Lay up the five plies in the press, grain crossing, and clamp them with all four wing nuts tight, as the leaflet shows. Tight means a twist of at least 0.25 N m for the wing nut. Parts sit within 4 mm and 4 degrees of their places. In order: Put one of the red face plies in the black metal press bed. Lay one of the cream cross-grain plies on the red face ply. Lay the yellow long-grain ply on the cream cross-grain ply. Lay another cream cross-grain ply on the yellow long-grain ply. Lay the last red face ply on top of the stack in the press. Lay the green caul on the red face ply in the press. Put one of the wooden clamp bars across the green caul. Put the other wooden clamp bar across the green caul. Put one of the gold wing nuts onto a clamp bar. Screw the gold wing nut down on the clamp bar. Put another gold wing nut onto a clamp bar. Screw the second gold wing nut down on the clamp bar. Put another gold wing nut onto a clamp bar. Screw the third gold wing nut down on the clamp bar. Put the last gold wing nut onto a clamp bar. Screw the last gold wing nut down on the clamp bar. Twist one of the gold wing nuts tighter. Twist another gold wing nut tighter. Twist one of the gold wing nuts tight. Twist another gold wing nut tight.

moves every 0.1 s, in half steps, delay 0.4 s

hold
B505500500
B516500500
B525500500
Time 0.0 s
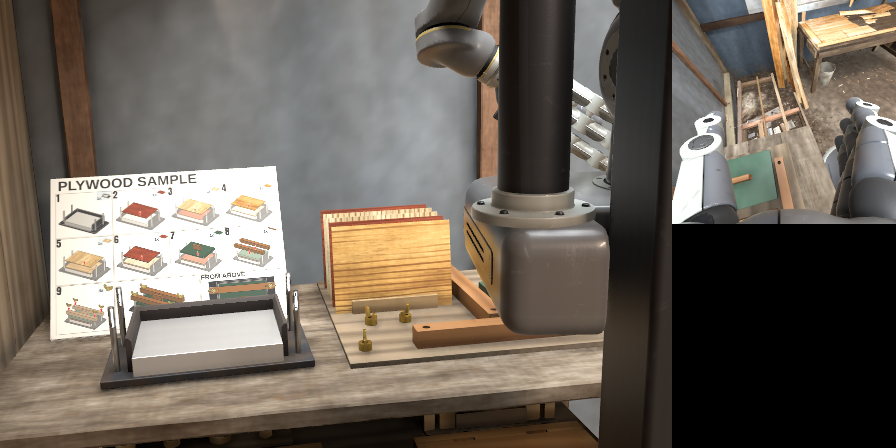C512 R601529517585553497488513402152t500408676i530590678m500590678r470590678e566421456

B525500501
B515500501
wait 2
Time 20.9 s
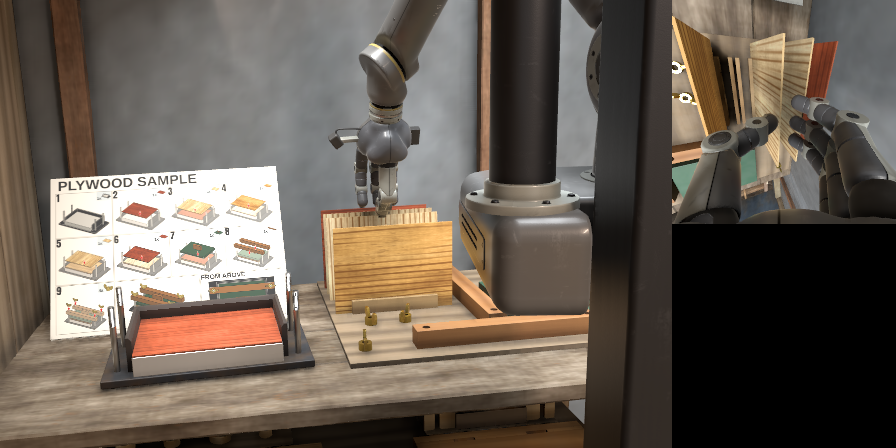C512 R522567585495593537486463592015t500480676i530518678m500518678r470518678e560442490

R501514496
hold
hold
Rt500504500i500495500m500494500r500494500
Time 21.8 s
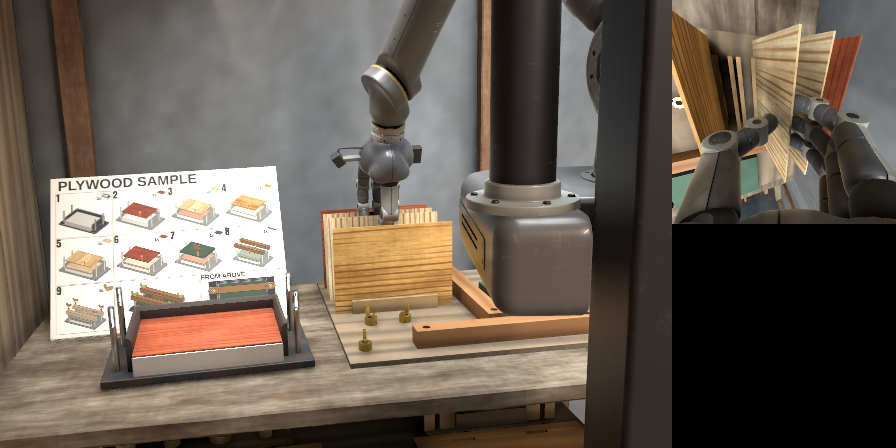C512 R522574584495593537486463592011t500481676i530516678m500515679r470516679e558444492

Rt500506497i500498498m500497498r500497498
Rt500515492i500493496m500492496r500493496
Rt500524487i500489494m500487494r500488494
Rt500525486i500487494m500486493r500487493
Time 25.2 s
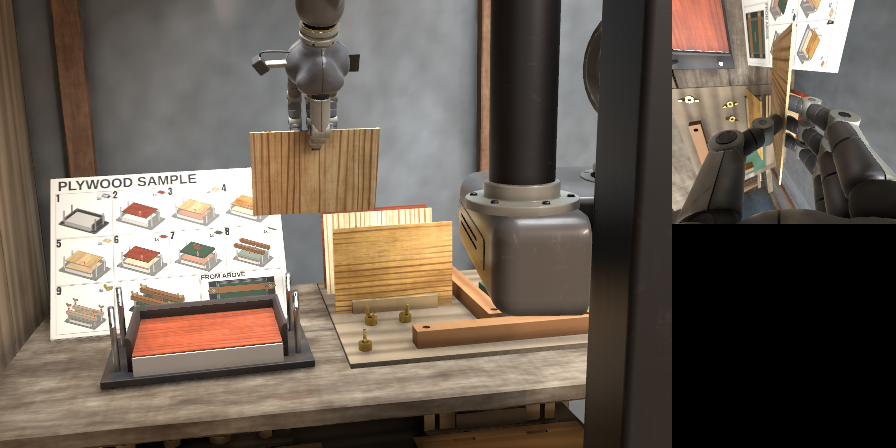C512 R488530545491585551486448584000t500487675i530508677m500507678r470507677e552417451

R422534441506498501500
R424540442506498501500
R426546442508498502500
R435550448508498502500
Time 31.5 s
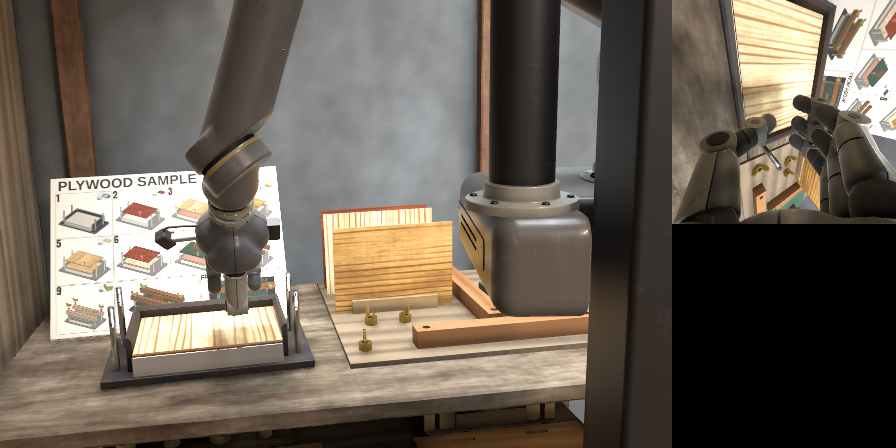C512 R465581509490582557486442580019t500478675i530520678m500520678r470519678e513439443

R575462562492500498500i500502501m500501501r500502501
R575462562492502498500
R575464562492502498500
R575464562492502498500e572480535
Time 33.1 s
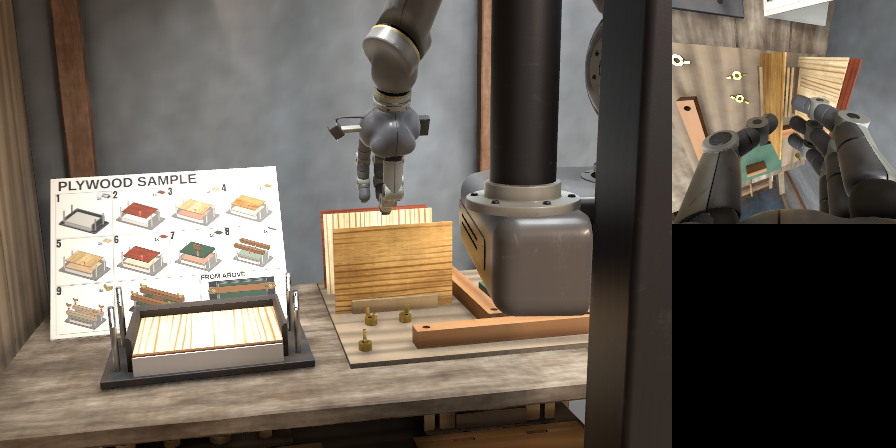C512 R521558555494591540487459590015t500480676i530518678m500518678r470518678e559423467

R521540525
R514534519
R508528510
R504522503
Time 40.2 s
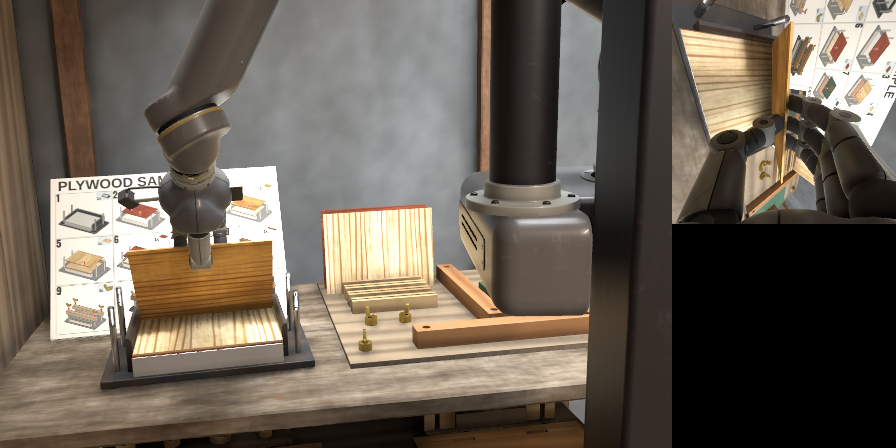C512 R448569514488575565486434574000t500488675i530509677m500509677r470509677e513439446

R506542471t500492499i500510500m500509500r500509500
R505546475t500485500i500514501m500514501r500514501
R505546476t500487501i500512501
R504544478m500508501r500508501
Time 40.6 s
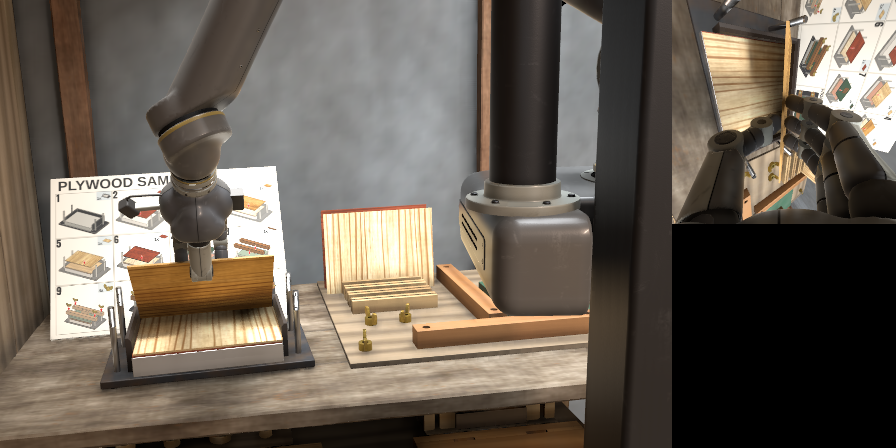C512 R449575509488579560486439578003t500485676i530512677m500512677r470512677e512441448

R504540482t500497500r500504500
R502536488
R502530488
R505520476
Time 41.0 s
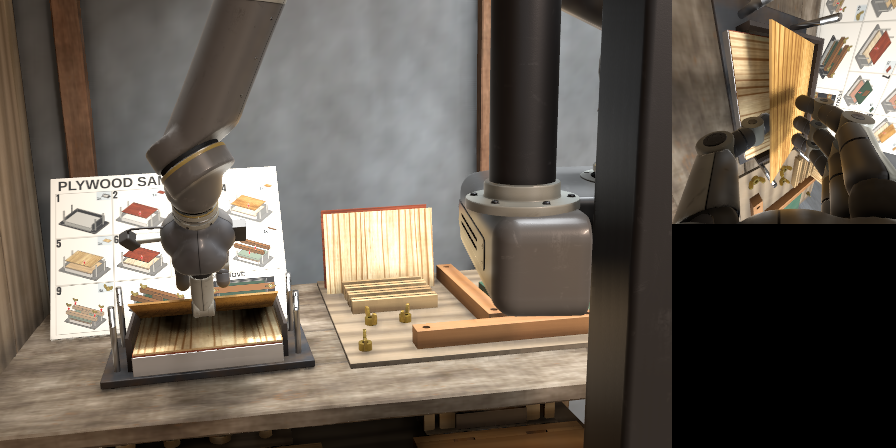C512 R450585504489579560486439578029t500472676i530525678m500525678r470525678e507446446

R507514467
R505512475
R502514488
R500514498
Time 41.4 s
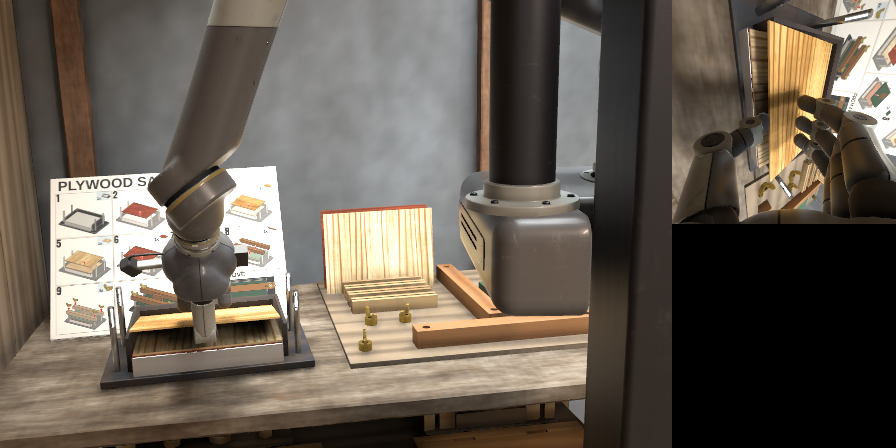C512 R451592500489579560486439578031t500471676i530526678m500526678r470527678e503450445

R500510502
R499506504
R501502506
hold
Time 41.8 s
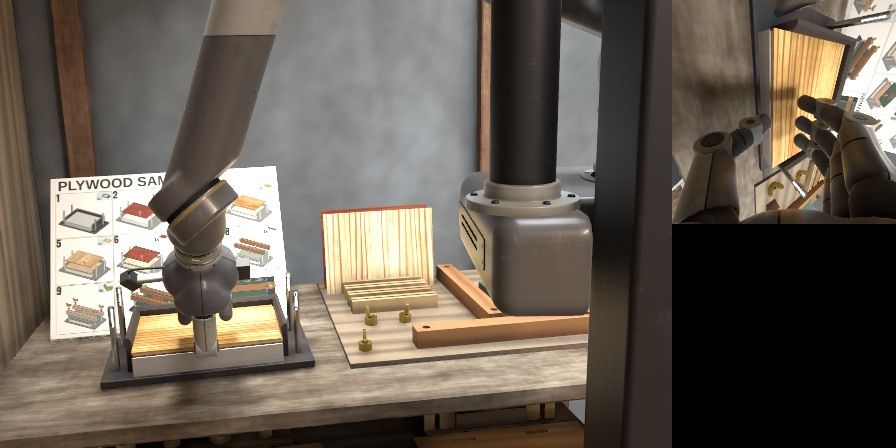C512 R451595497489579560486439578031t500471676i530526678m500526678r470527678e502452443

R500498500
hold
hold
R504474499t500504500i500495500m500495500r500496500
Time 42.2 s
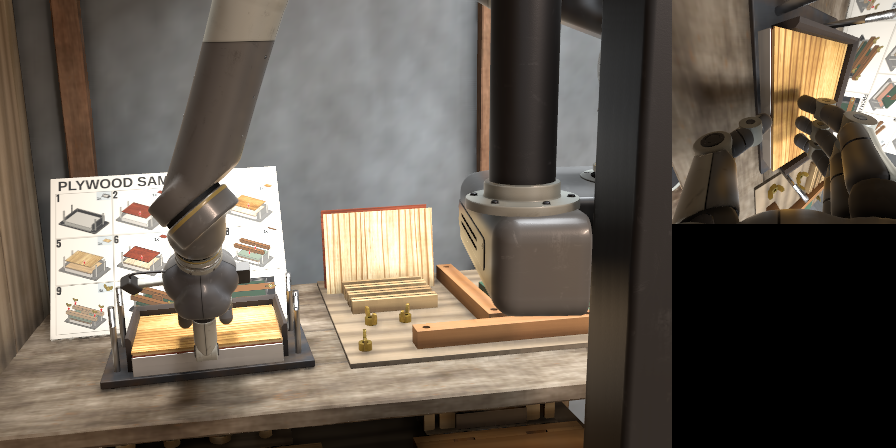C512 R451596498489579560486439578031t500471676i530526678m500526678r470527678e501453444

R510448502i500494500r500495500
R525444526t500505500m500495500r500495500
R540454553498502500500t500504500m500497500r500496500
R548460573t500503499i500498499m500498499r500498499
R553460578496500499500t500508497i500495498m500495498r500496498
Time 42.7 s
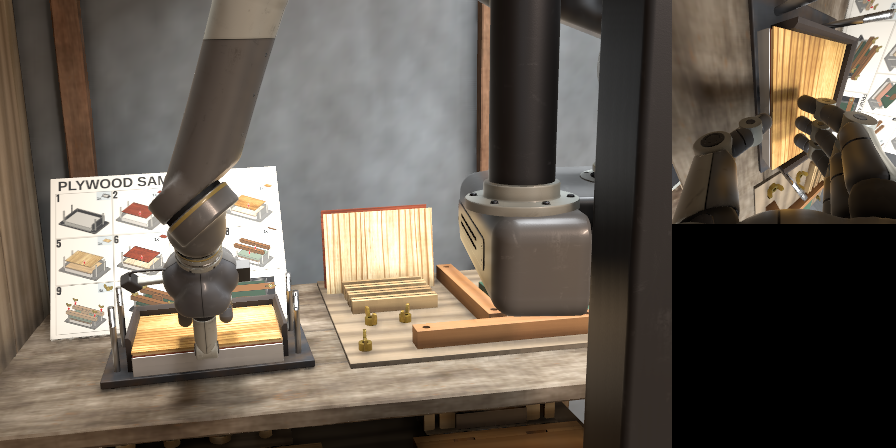C512 R451592497488579560486439578028t500473676i530524678m500524678r470525678e504448443

R555460579t500501500i500499500m500499500r500499500
R555462581498502500500t500505499i500497500m500497500r500497500
R555464581498502500500t500507498i500496499m500496499r500496499
R555464581498502500500t500498501i500502500m500502500r500501500
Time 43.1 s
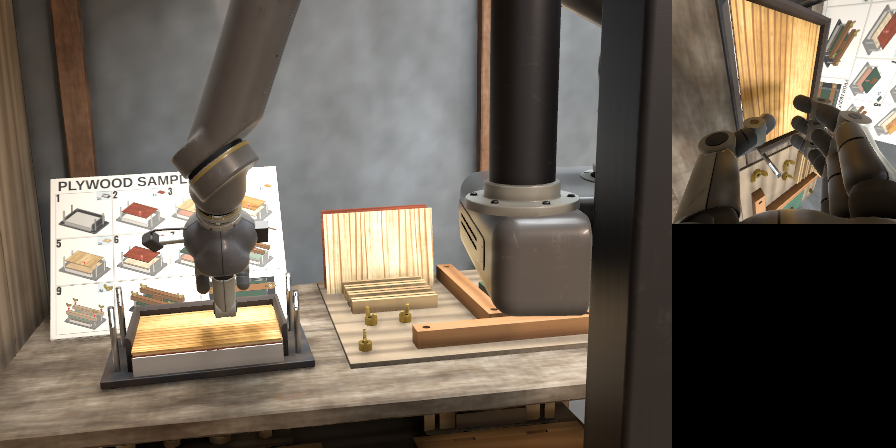C512 R460582510489580559486440578019t500477675i530520678m500520678r470520678e514440449

R557468581496502499500t500496502m500503501r500502501
R555470581i500504501
R555474583498500500500
R556476583498502500500
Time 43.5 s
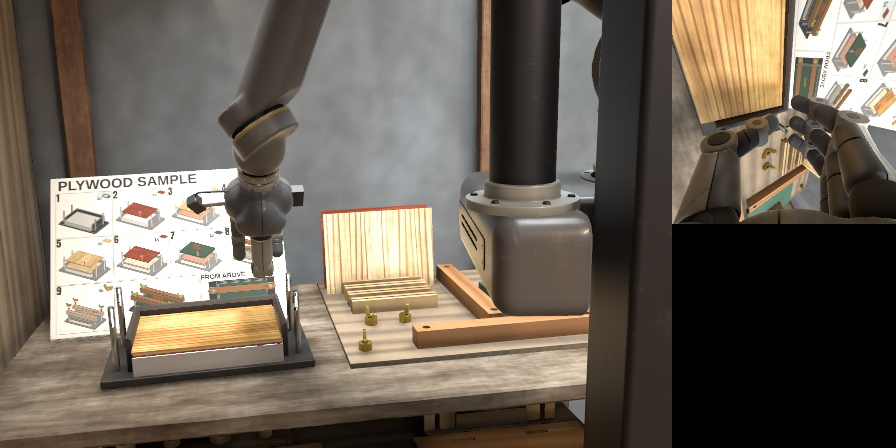C512 R470574525489581558486441580011t500482674i530516677m500516677r470517677e522435454

R558476583498502500500
R556478583498500500500
R556478585498500500500
R558478583496502499500
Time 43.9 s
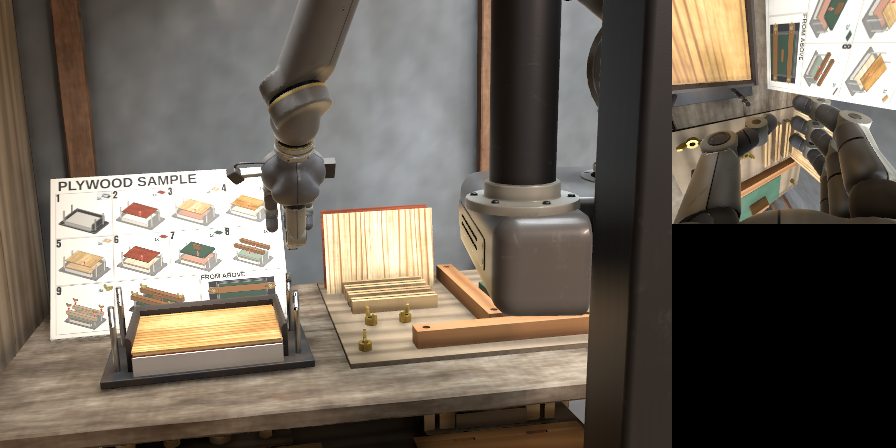C512 R484567546490582556486443581017t500479676i530519678m500519678r470519678e533432464

R558478583
R556478583498500502500
R556476583498500502500
R557478581498500500500
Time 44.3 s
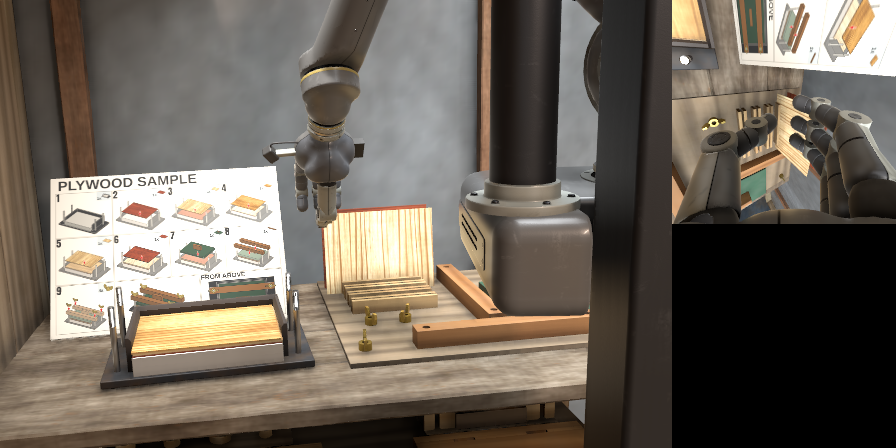C512 R496562565492583555487445582017t500478676i530519678m500519678r470519678e545433475

R549494559
R540508535500500500500
R522508515
R507502506
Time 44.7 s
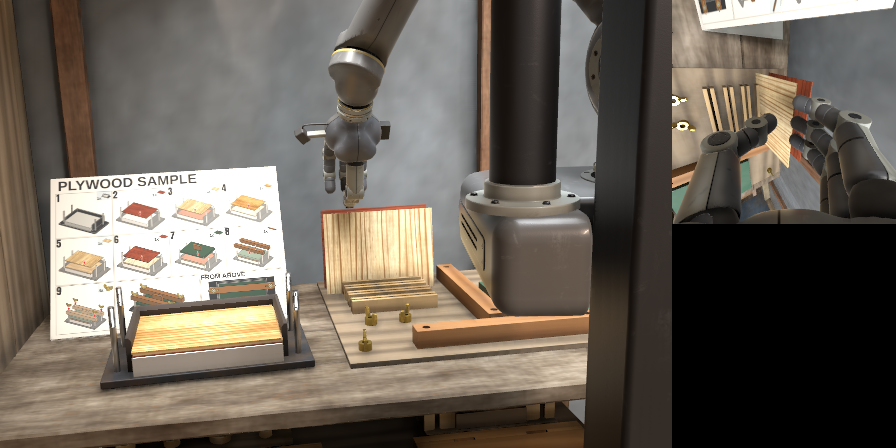C512 R509557583492585553488447584017t500478676i530519678m500519678r470519678e559436485

hold
hold
R511520508
R521538519
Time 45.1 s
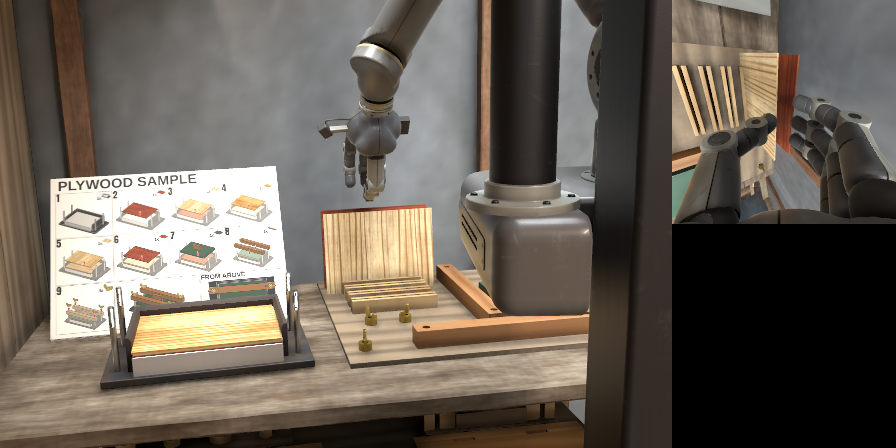C512 R516558590492585552487447584017t500478676i530519678m500519678r470519678e562439488

R520544520
R517538516
R509530506
R504524501
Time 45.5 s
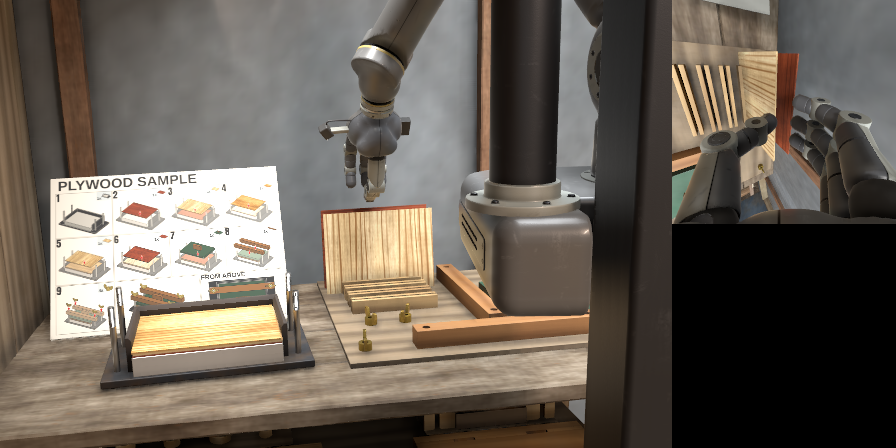C512 R517561592492585552487447584017t500478676i530519678m500519678r470519678e562441490

R500522498
R501522496
R499520496
R500518498
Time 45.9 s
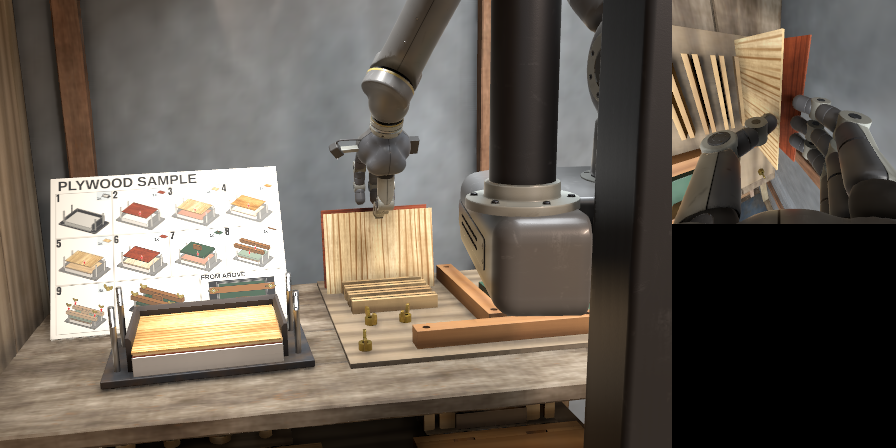C512 R520568595492585552487447584017t500478676i530519678m500519678r470519678e562444493

R502512498
hold
R500500500
hold
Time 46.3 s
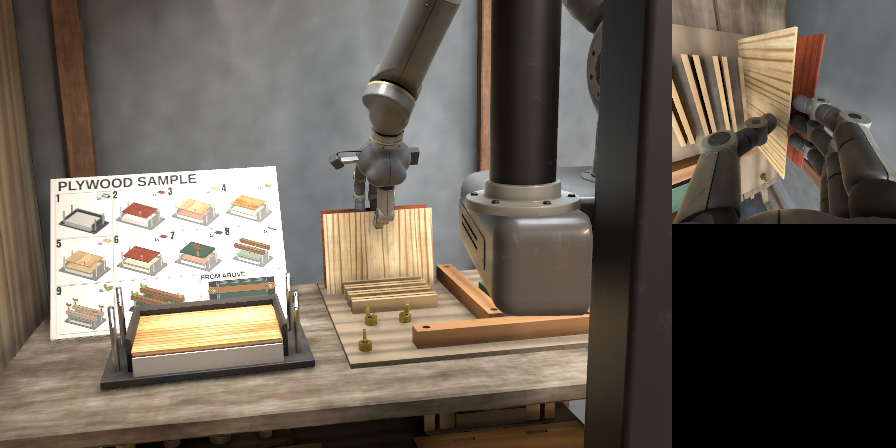C512 R520574594492585552487447584017t500478676i530519678m500519678r470519678e558447494

hold
hold
Rt500505500i500496500m500495500r500495500
hold
Rt500505500i500495500m500494500r500495500
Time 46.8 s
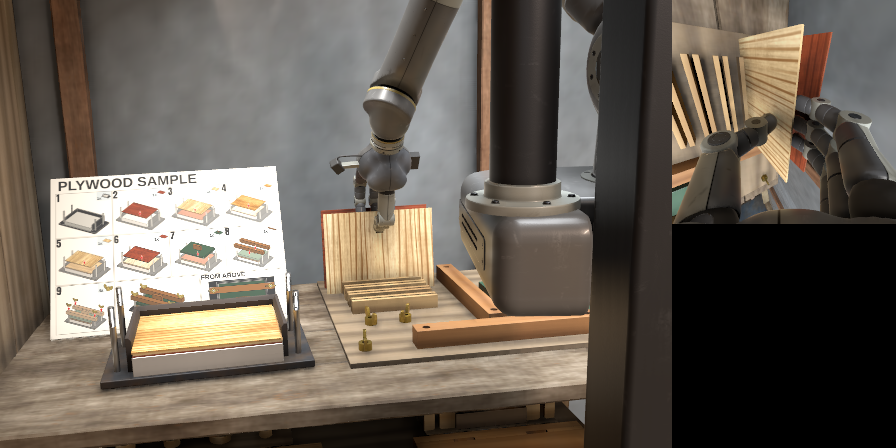C512 R520575594492585553487447584017t500478676i530519678m500519678r470519678e558447494

Rt500505500i500495500m500494500r500495500
Rt500505500i500495500m500494500r500495500
Rt500502500i500495500m500494500r500495500
Ri500499500m500498499r500499500
Rt500510496i500496498m500494497r500495498
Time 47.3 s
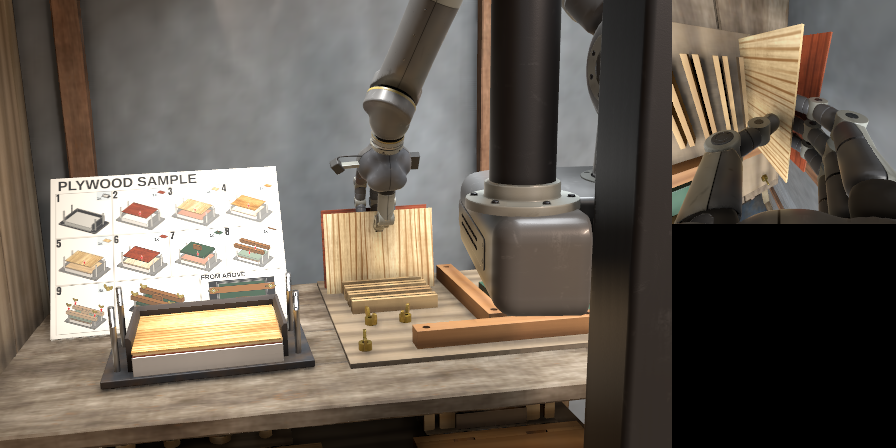C512 R520575594492585553487447584009t500483676i530516678m500515678r470515678e558447494

Rt500520490i500491495m500490494r500490495
Rt500527486i500487494m500486493r500487494
Rt500525487
Rm500486494
Rr500487494
